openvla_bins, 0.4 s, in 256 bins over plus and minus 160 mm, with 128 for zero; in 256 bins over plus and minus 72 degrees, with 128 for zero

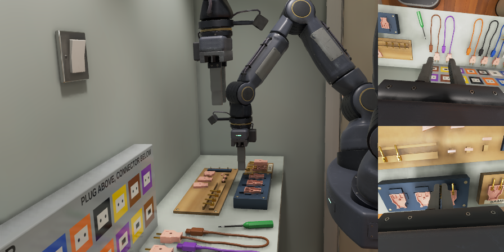R 162 122 1209, 4 98 18, 24 -18 95, 2. L 61 -57 799, 6 98 18, -25 19 -95, 30. Base. Camera 417, -5 -98 -18

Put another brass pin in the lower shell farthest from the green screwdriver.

135 136 132 128 128 128 0 128 128 128 128 128 128 69 128 128 128
